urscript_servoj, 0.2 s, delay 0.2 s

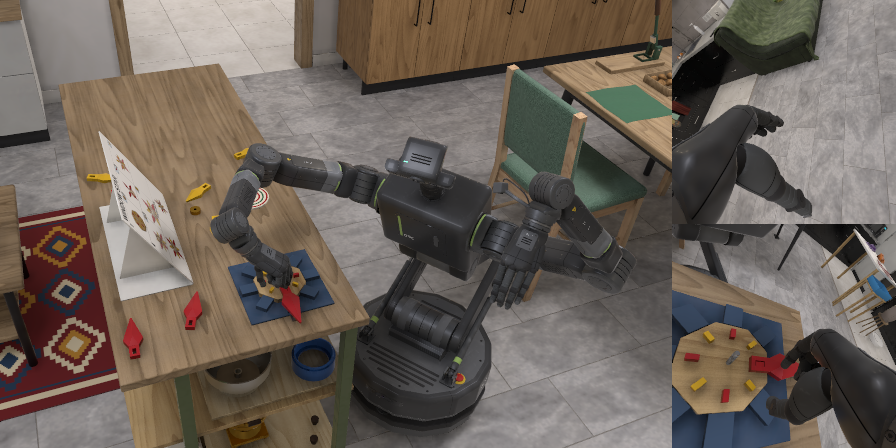R joints 140 41 -111 71 147 -94 -89, 566 -219 854, 0 0 -100, -48 88 0, 26, tips 15 19 124, 15 75 126, 7 44 74, -10 40 66, -22 39 59. L joints 163 60 -80 95 99 -110 37, 460 328 1082, 0 0 -100, -100 0 0, 96, tips 15 12 123, 21 -106 124, 4 -106 125, -13 -107 122, -28 -104 102. Torso joints 64. Base. Camera 1586 548 2103, -67 -39 -63, -54 84 5
servoj([2.4405, 0.7168, -1.9444, 1.2467, 2.5660, -1.6443, -1.5508]) # right
rq_move(186) # right
set_thumb([0.015, 0.019, 0.124]) # right
set_index([0.015, 0.075, 0.126]) # right
set_middle([0.007, 0.044, 0.074]) # right
set_ring([-0.010, 0.040, 0.066]) # right
set_little([-0.022, 0.039, 0.059]) # right
servoj([2.8371, 1.0513, -1.3999, 1.6640, 1.7296, -1.9279, 0.6524]) # left
rq_move(0) # left
set_thumb([0.015, 0.012, 0.123]) # left
set_index([0.021, -0.106, 0.124]) # left
set_middle([0.004, -0.106, 0.125]) # left
set_ring([-0.013, -0.107, 0.122]) # left
set_little([-0.028, -0.104, 0.102]) # left
set_torso([0.064])
set_base([0.000, 0.000, 0.0000])

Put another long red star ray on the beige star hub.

servoj([2.5280, 0.8686, -2.0118, 1.3537, 2.4317, -1.2572, -0.9649]) # right
set_thumb([0.015, 0.018, 0.124]) # right
servoj([2.8418, 1.0486, -1.3979, 1.6600, 1.7302, -1.9320, 0.6514]) # left
set_torso([0.063])
set_base([0.000, 0.000, 0.0002])
